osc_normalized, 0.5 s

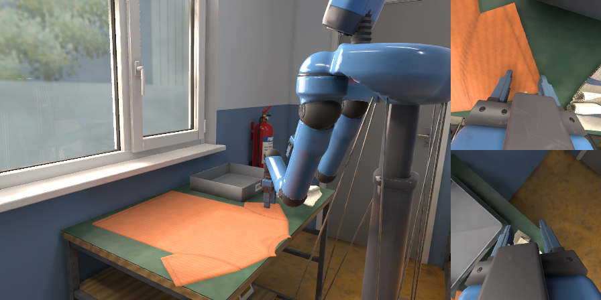R 449 -575 173, 39 -31 -87, -63 -78 0, 56. L 394 -165 15, 0 0 -100, 5 -100 0, 56. Base. Camera -198 1137 546, 53 -82 -20, -84 -55 2

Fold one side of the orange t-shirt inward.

[0.000, 0.000, 0.000, 0.000, 0.000, 0.000, -0.19, -0.001, 0.068, 0.001, 0.004, 0.002, 0.001, -0.05, 0.000, 0.000, 0.000]
